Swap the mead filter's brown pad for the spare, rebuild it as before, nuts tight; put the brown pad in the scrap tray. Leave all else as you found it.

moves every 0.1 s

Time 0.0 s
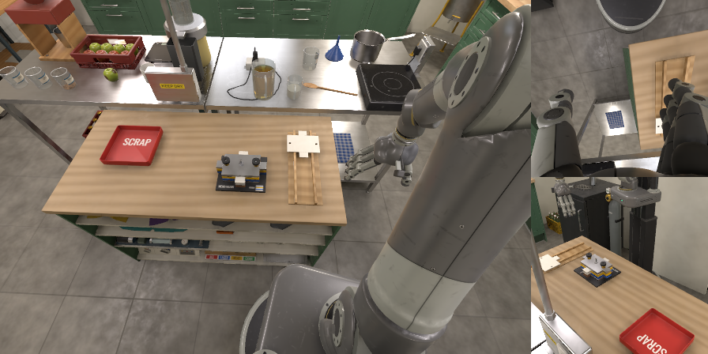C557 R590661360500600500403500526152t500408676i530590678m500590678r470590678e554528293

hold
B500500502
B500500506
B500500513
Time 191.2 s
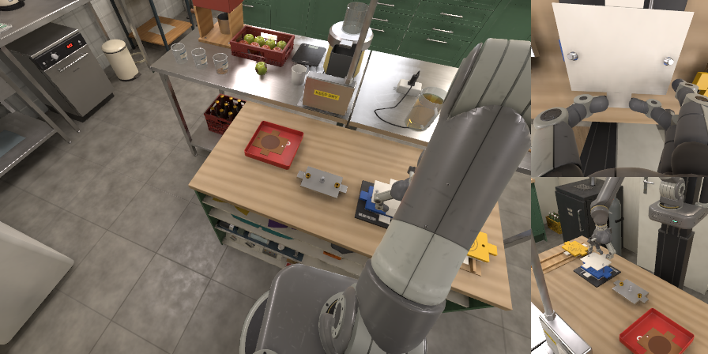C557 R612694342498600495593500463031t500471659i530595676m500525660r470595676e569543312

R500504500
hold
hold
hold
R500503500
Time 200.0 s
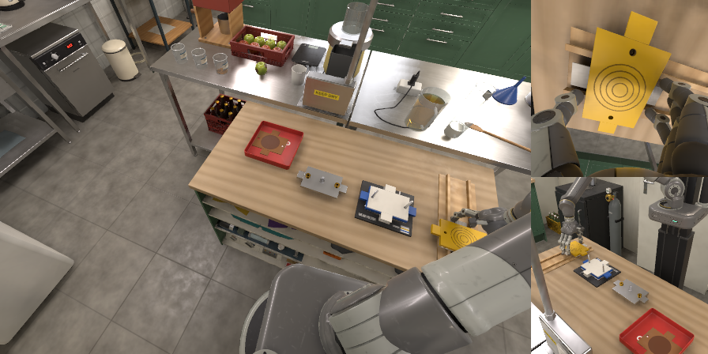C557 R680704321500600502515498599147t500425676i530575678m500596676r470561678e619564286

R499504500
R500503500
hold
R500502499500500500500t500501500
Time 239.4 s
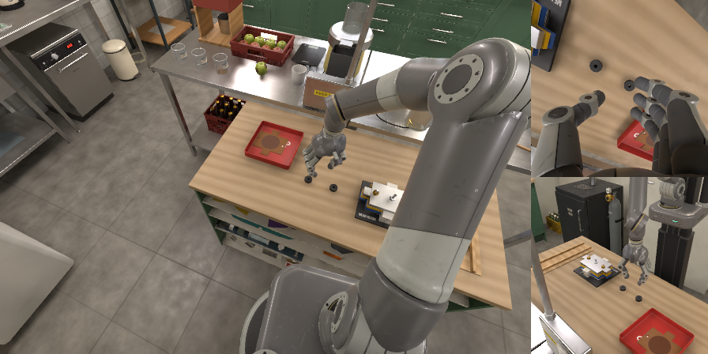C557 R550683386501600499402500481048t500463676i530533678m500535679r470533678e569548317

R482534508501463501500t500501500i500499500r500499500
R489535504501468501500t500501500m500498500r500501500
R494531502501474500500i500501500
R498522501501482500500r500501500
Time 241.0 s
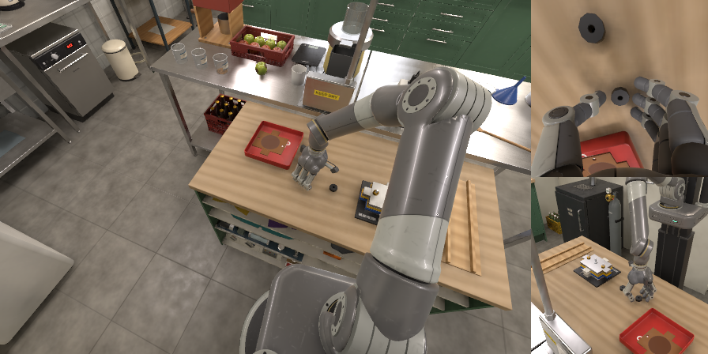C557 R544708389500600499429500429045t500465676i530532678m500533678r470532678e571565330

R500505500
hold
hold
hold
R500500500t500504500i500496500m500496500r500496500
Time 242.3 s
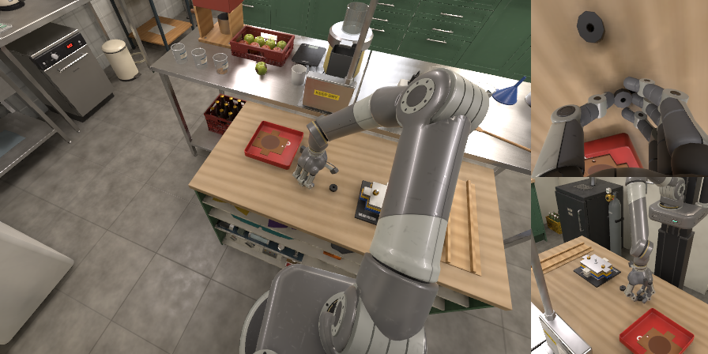C557 R544709389500600500429500429026t500480673i530515675m500529679r470515675e571566331

Rt500519492i500494498m500475492
Rt500514495i500497500m500472492r500498500
Rt500512496i500500501m500477494r500500501
Rt500509498i500502502m500479495r500502502
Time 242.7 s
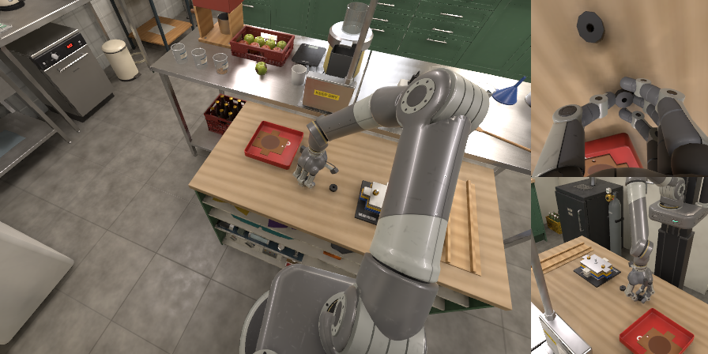C557 R544709389500600500429500429026t500482673i530510674m500531679r470511674e571566331

R500500500t500506499i500504502m500481495r500503502
R500497500t500503500i500505502m500483496r500504502
R500492500t500501500i500505502m500485497r500505502
R500483500t500500499i500505502m500487497r500506502
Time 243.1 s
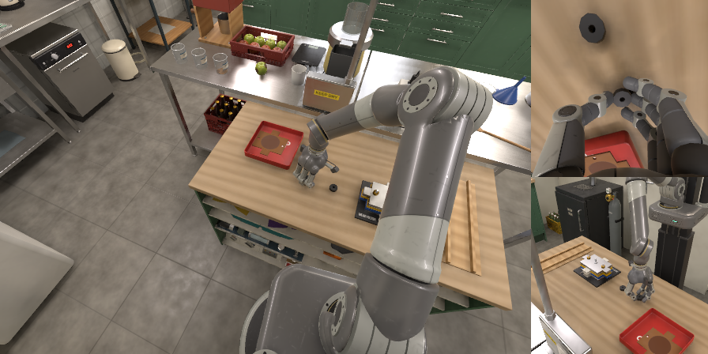C557 R544706389500600500429500429027t500478675i530515676m500528679r470515676e571564330

R500477500t500500499i500505501m500489497r500505501
R500471500t500501500i500504501m500491498r500504501
R500467500500500501500m500490498
R500464500t500506499i500499500m500490497r500499500
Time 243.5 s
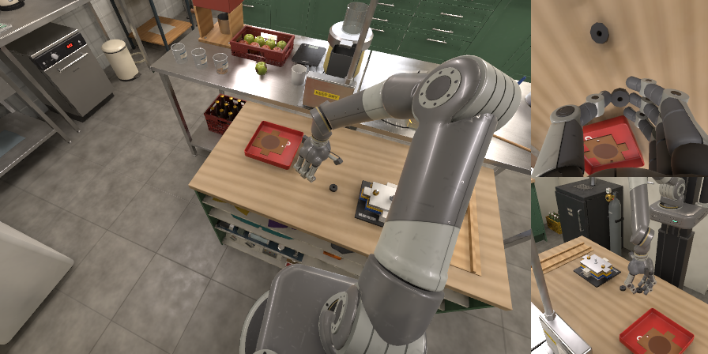C557 R544693389500600500429500429028t500474676i530519677m500525679r470520677e572557324

R502465499t500511496i500497499m500489496r500497499
R506466497t500510496i500498499r500498499
R512468495t500509497m500490497r500499500
R521472491500499500500t500507498
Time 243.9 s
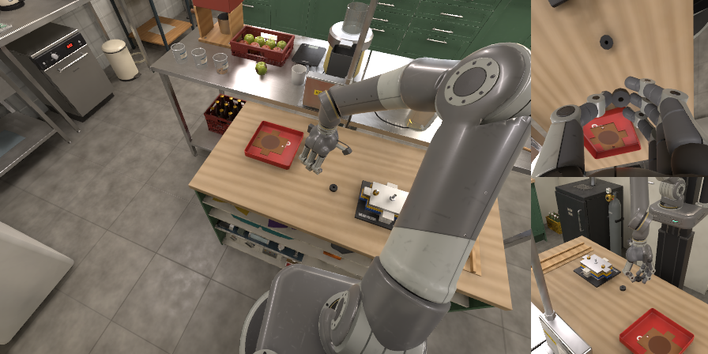C557 R548678388500600500429500429027t500476675i530517676m500526679r470518677e573548316

R529478488500498500500t500507498m500487496
R538487484499497500500t500508498i500499500r500499500
R545494482499496500500m500488497
R548498480500496500500t500507498
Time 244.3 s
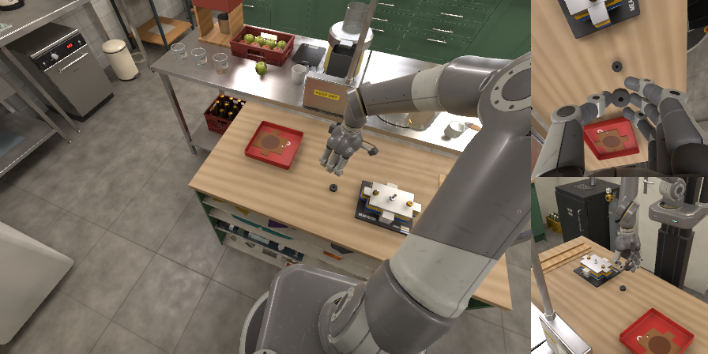C557 R565673380500600500433500426027t500476676i530516676m500527679r470517677e579542305

R548500479500497500500t500506498i500501500m500490497
R547500479499497500500t500505499r500501500
R548500481499496500500t500504499i500502501m500490497r500502500
R548501480500496500500t500503499
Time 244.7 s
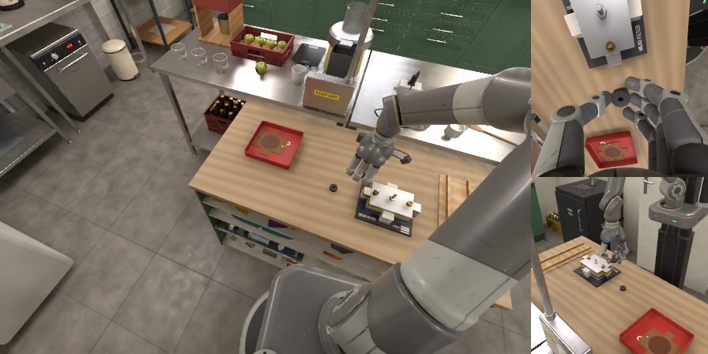C557 R584673372499600500437500422027t500476676i530517676m500526679r470518677e587541296

R546501480500497499500m500491498
R538502483500498499500
R529504488500498500500t500505498m500490497
R518505493t500507498
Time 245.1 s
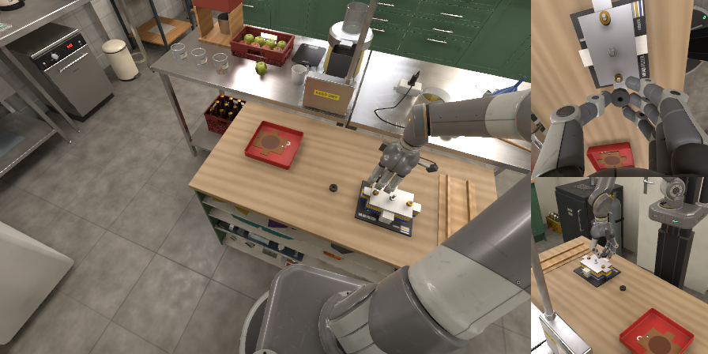C557 R602674365499600500440500420028t500475676i530518677m500526679r470519677e593541290

R510505496499499499500
Ri500499500m500490497r500499500
R500501500t500507498
hold
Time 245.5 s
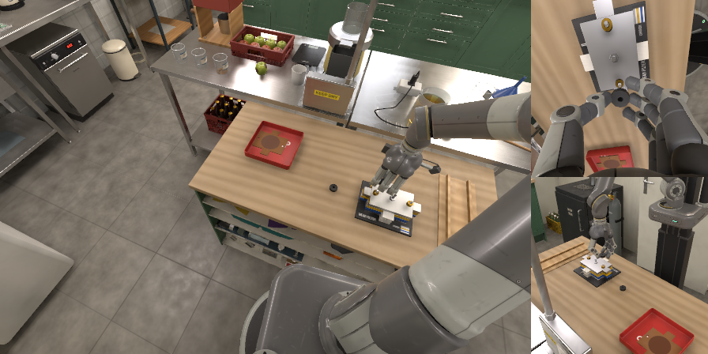C557 R604675364500600499441500419027t500475676i530517677m500526679r470518677e595542290

hold
hold
R499505500t500505499i500501500m500491498r500501501
R500511500
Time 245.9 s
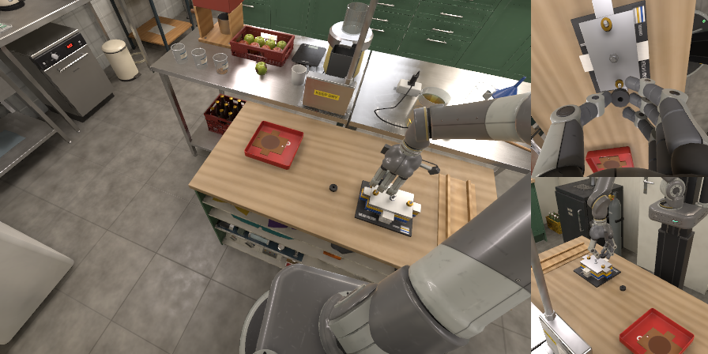C557 R604677364500600499441500419028t500475676i530518677m500526679r470518677e595542290

R501518500501500501500m500492498r500501500
R501521501t500504499i500501500
R500517500r500501500
R500511500t500503499i500501500m500493498
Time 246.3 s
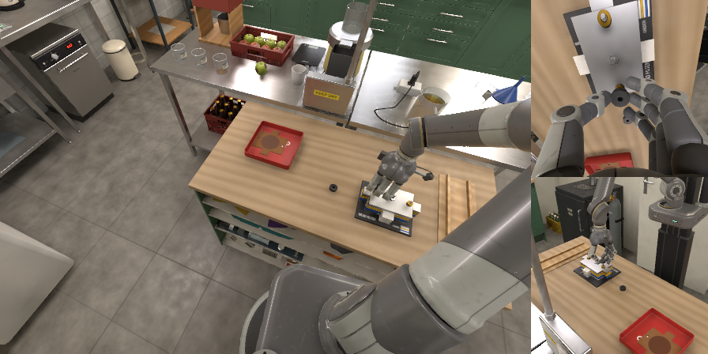C557 R604685364499600500441500419028t500475676i530518677m500526679r470519677e598546293

R500508500
R500507500t500504499m500492498
R500506500t500505499
R500506500t500506498i500499500m500491497
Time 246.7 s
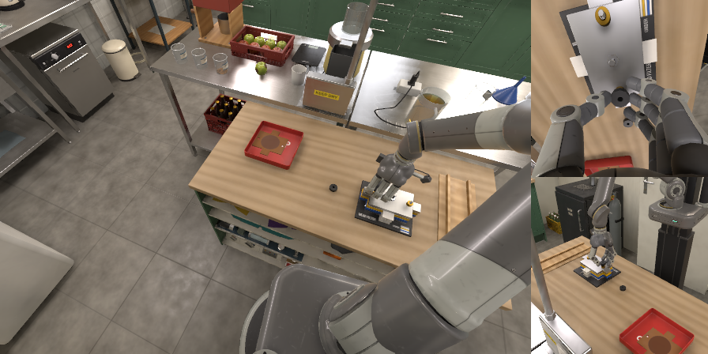C557 R604688364499600500441500419028t500475676i530519677m500526679r470519677e599548295

R500504500m500492498
Rt500505499
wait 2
R500501500500502500500
R500501500500505500500t500504499i500501500
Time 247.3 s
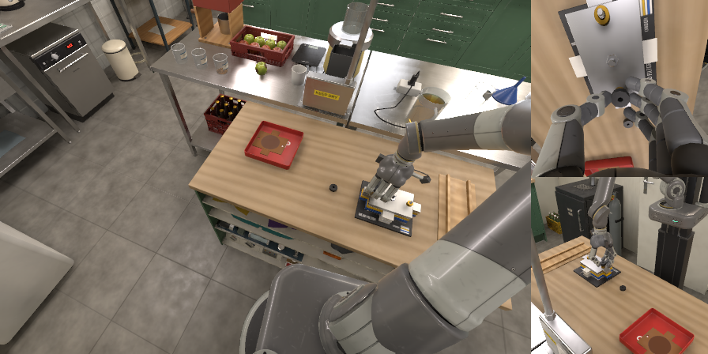C557 R604688364499600500440500420027t500475676i530518677m500526679r470519677e599548296

R500501500500508500500t500503499m500493498
R500501500500513500500e499500501
R500501500500521500500i500501500r500501500
R501501500500530500500
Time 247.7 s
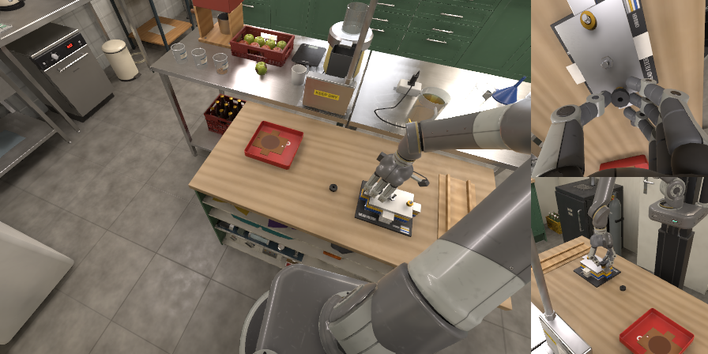C557 R604688364499600500425500434028t500475676i530519677m500526679r470520677e598548296

R500501499500542499500t500504499m500492498r500499500
R500501499500551499500t500506498i500499500m500491498
R500501500500554500500t500507498i500498500m500490498
R500501500500556500500
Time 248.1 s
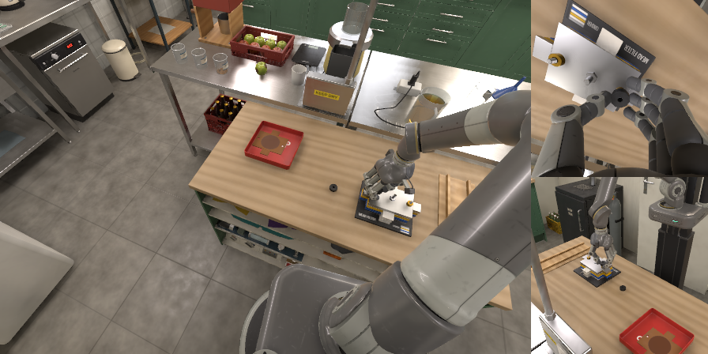C557 R604688364500600501400500501027t500475676i530519677m500525679r470519677e591545299

R500500500500556500500t500506498i500499500m500492498
R500500500500555500500t500505499
R500501500500555500500t500504499i500501500m500493498r500501500
R500501500500555500500t500503499
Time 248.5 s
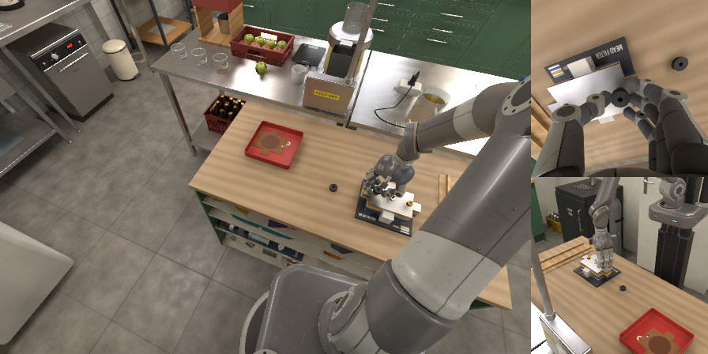C557 R604688364500600500435500576027t500475676i530518677m500526679r470519677e584543304

R500500500500554500500i500502500
R500500500500554500500t500503499
R500501500500555500500t500505499m500492498
R500500501500555500500t500506498i500499500m500491498r500499500
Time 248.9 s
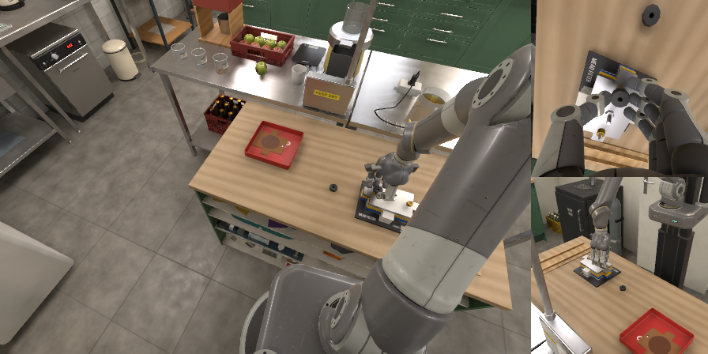C557 R603688364500600500514500599028t500475676i530520677m500525679r470520677e576543308

R500500501500554500500t500507498i500498500
R500501501500554500500
R500500501499555500500
R500500500499555500500t500506498m500493498
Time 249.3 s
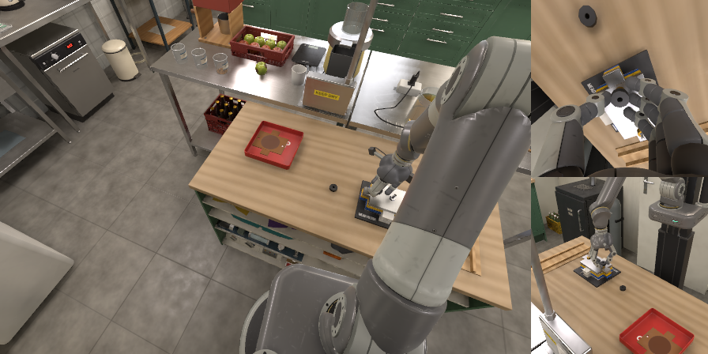C557 R603688364500600500584500555027t500475676i530518677m500525679r470519677e568543312

R500500501500554499500t500505498i500501500
R500500500500554499500r500501500
R500500500500555500500t500504499m500494498
R500500501500555500500t500505499m500493498
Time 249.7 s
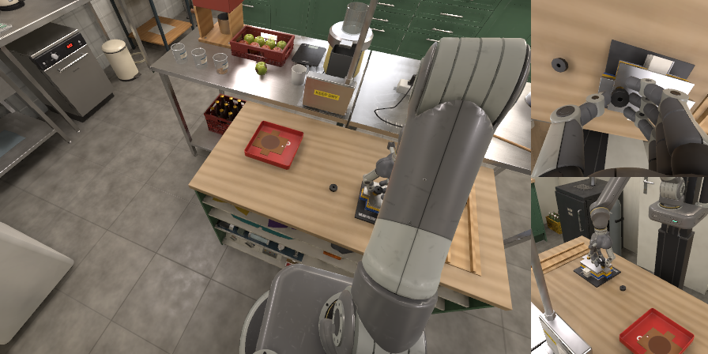C557 R603688364500600500599500484027t500474676i530519677m500525679r470519677e559545317

R501500500500554500500t500507498m500492498r500499500
R500500500500553500500i500499500
R500500500500554500500
R501500500500554500500t500506498
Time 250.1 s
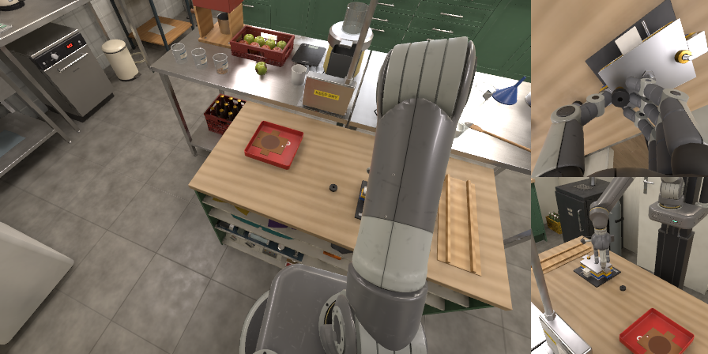C557 R603689364499600500544500410027t500475676i530518677m500525679r470519677e550548322

R500500500500555499500t500505498m500493498r500501500
R500500500500555499500t500504499i500501500
R500500500500554500500t500503499
R500500500500554500500r500501500
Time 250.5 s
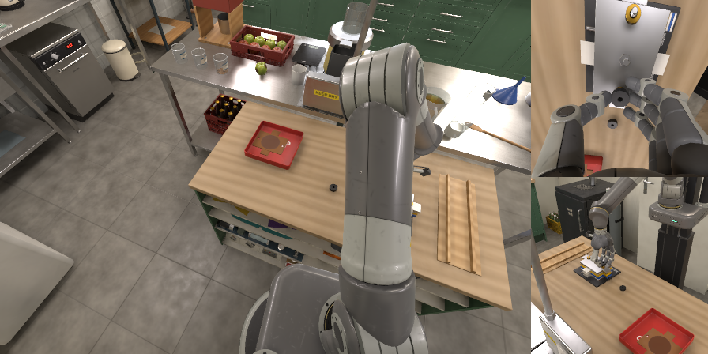C557 R604689364500600500462500408028t500475676i530518677m500526679r470519677e539554327

R500500500500554500500i500501500e480516510
R500500500500552500500t500504499m500492498
R500500500500541500500t500505498r500499500
R500500501500529500500t500506498i500499500m500491498
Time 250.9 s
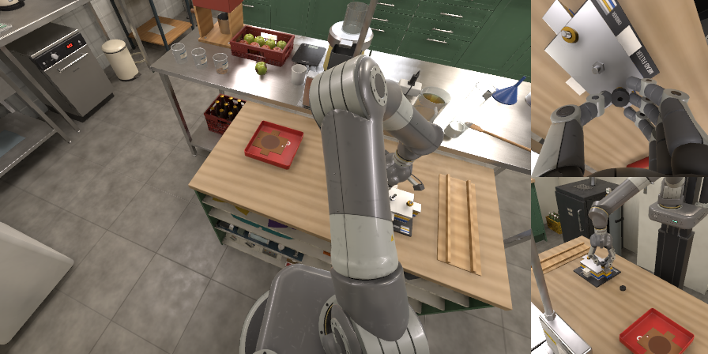C557 R604688364500600500409500459028t500475676i530519677m500526679r470520677e531561332

R500499500501524500500t500507498
R500500500500524500500e487513506
R500500500500522500500t500506498m500492498e476529512
R500500500500518500500t500505499m500493498e468544516
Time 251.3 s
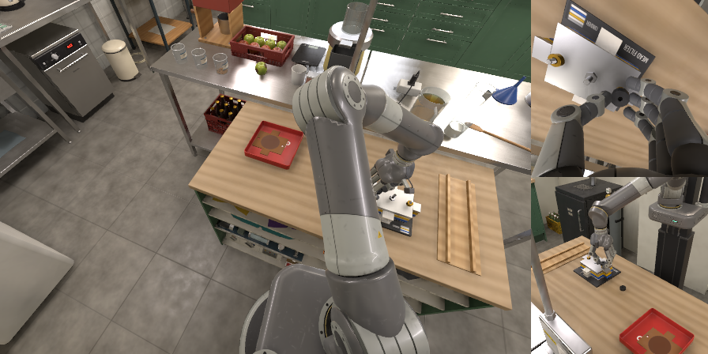C557 R604689364500600500400500495027t500475676i530518677m500526679r470519677e523570335

R500500500500516499500t500504499i500501500r500501500e467553515
R500500500500514499500e472558513
R500500501500508500500t500503499m500494498e483538507
R500500501500503500500i500501500r500501500
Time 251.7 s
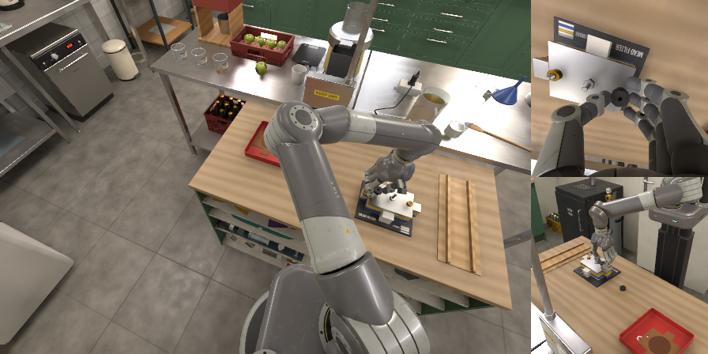C557 R604689364501600500401501515028t500474676i530519677m500525679r470520677e512591340

Rm500494498
Rt500505498m500493498
Rt500504499i500499500m500494499r500499500
Rt500502500i500499500m500498500r500499500e500503501
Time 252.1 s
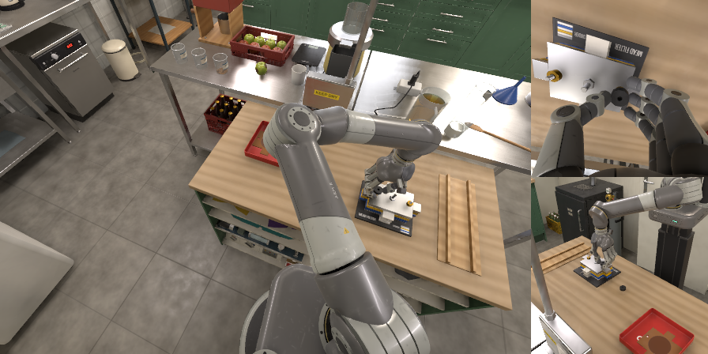C557 R604689364501600500401501516028t500474676i530520677m500525679r470520677e512591340

Rt500499500i500501500m500501500r500501500e498506501
R500500500500498500500t500498500i500503500m500502500r500503500e498508501
R500500500500495500500t500497500i500504500m500503500r500504500e499507501
R500500500500490500500t500496500i500505500m500504500r500505500e502502501
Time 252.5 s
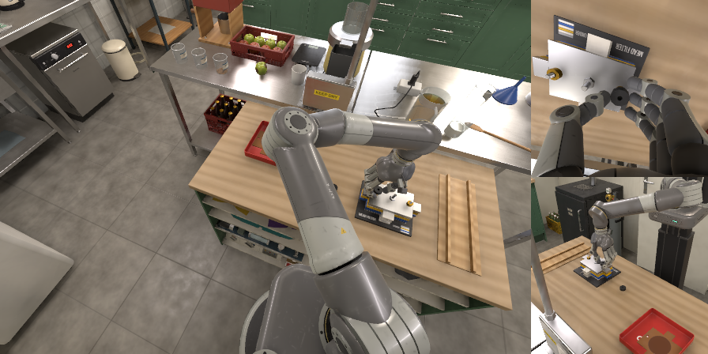C557 R604688364500600500401500512032t500472677i530521677m500527679r470522677e511595341

R500500500500484500500t500493499i500509500m500506499r500509500
R501499499500476500500t500495499m500504499
R500498499500469500500i500506500m500502499
R500497500500460500500i500503501r500503501e512469494
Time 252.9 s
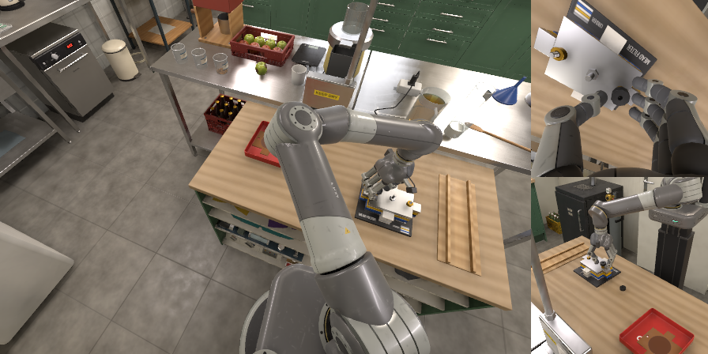C557 R604688364500600500403500477042t500467676i530530677m500532678r470530677e512589340

R500497500500452500500
R501497500500447500500
R500499500500446500500
R499500501500446500500
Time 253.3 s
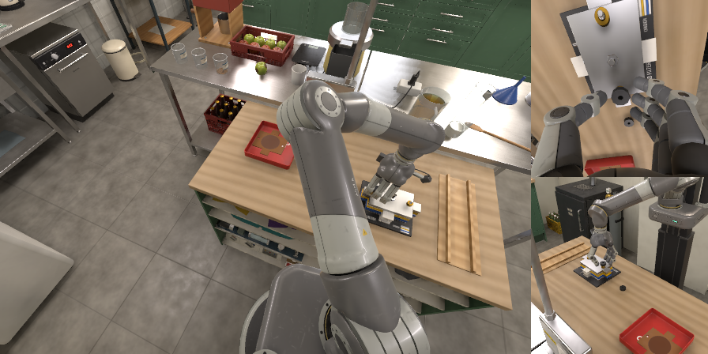C557 R604687364499600501448500414042t500466676i530531678m500532678r470532678e520574337

R499500500500446500500
R500499500500447499500
R500499500500447500500
R499500500499447500500
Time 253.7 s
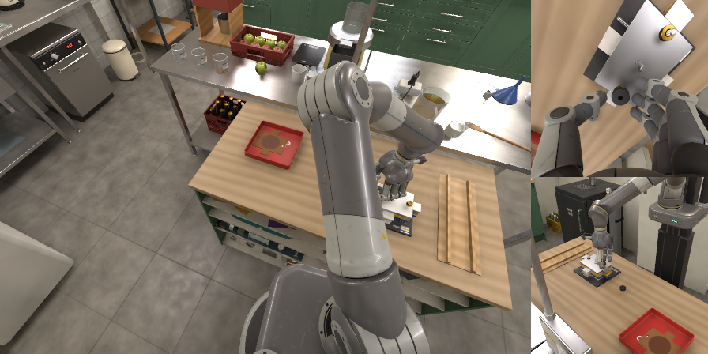C557 R604687364499600500529500404042t500466676i530531678m500532678r470532678e529563332

R500500499500447500500
R500500499500446500500
R500499499500446500500
R499500500500447500500e519485489
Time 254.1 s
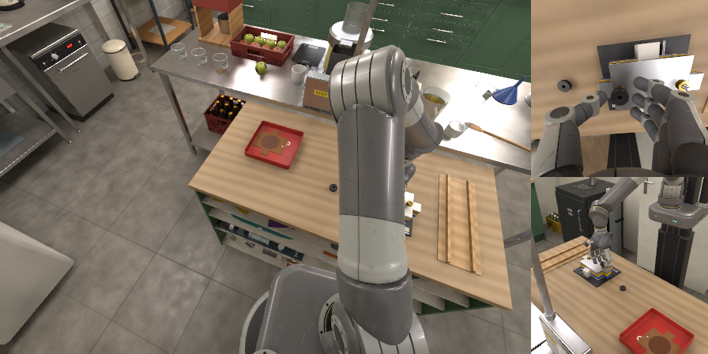C557 R603687364500600500591500458042t500466676i530531678m500532678r470532678e538554327

R500500499500447500500
R500500499500446500500
R500499499500446500500
R500500499500447500500
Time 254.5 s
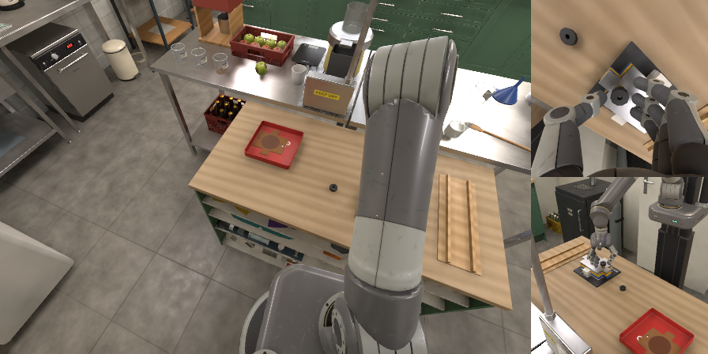C557 R603687364501600500592500539042t500466676i530531678m500532678r470532678e548548322

R500500500500447500500
R501500500499446500500
R501499500499446500500e518494491
R500500499500447501500
